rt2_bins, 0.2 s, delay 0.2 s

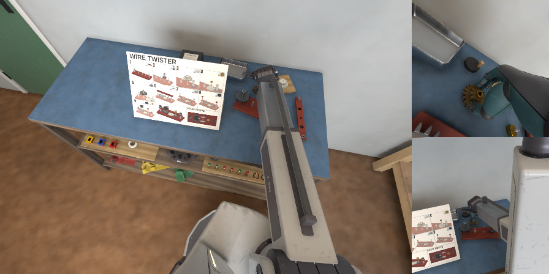R 739 367 864, 1 -1 -100, 100 10 0, 32, tips 15 26 122, 23 76 123, 6 70 123, -8 29 64, -17 31 56. Base. Head 34 63. Camera 6 208 1663, 37 26 -89, 57 -82 0

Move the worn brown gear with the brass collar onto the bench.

0 128 128 128 128 128 128 158 128 127 128 128 129 128 128 129 128 127 128 129 128 128 128 128 128 128 128 128
